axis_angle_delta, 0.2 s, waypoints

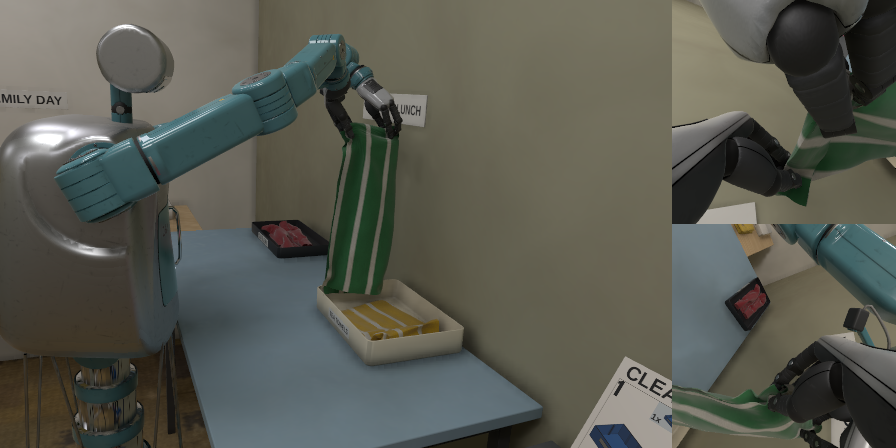R 545 148 460, 48 -1 -88, 2 100 0, 0, tips 14 37 124, 23 51 125, 1 51 127. L 656 167 464, 47 17 -87, -34 94 0, 0, tips 15 -36 126, 20 -52 126, 4 -50 126. Base. Camera 234 -1094 551, 22 94 -24, 97 -22 5

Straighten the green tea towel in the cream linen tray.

right position: 0.0 0.3 -1.4; rotation: 0.45 0.89 0.00 1.1; gripper: 0.1; thumb: 0.4 2.7 -1.2; index: -0.3 -1.5 -0.8; middle: 0.3 -1.2 -0.7
left position: -0.1 0.4 -1.3; rotation: 0.02 -0.86 0.50 0.1; thumb: 0.3 -3.2 -1.4; index: -0.1 2.1 -1.0; middle: 0.1 1.0 -0.5
base: 0.0 0.0 0.0
